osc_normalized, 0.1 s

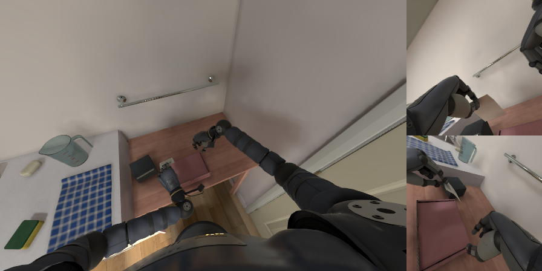R 534 -64 156, -12 8 -99, 56 83 0, 13, tips 15 27 124, 15 66 125, 6 44 75, -10 40 66, -21 39 59. L 454 113 173, 82 28 -50, -43 -27 -86, 0, tips 15 -44 123, 16 -54 125, 7 -45 62, -10 -43 56, -22 -42 51. Base. Head -10 52. Camera 125 -13 810, 61 -11 -79, -17 -98 0

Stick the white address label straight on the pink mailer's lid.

[0.000, 0.000, 0.000, 0.000, 0.000, 0.000, 0.74, 0.000, 0.000, 0.000, 0.000, 0.000, 0.000, 0.000, 0.000, 0.000, 0.000, 0.000, 0.000, 0.000, 0.000, 0.000, 0.005, -0.123, -0.003, 0.001, -0.001, -0.036, 1.00, 0.000, 0.000, 0.000, 0.000, 0.000, 0.000, 0.000, 0.000, 0.000, 0.000, 0.000, 0.000, 0.000, 0.000, 0.000, 0.000, 0.000, 0.000, 0.000, 0.000]
